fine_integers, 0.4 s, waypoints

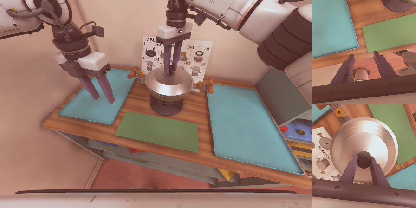R 578 -67 230, 0 0 -100, -61 79 0, 36. L 418 199 207, 0 0 -100, -29 -96 0, 58. Base. Head 0 50. Camera 147 0 494, 64 0 -77, 0 -100 0
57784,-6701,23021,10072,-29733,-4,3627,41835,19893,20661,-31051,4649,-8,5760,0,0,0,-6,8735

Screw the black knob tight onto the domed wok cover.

57791,-6606,22815,-398,-31395,-9,2672,41827,19896,20665,-31051,4649,-10,5761,-6,-8,-3,-3,8733
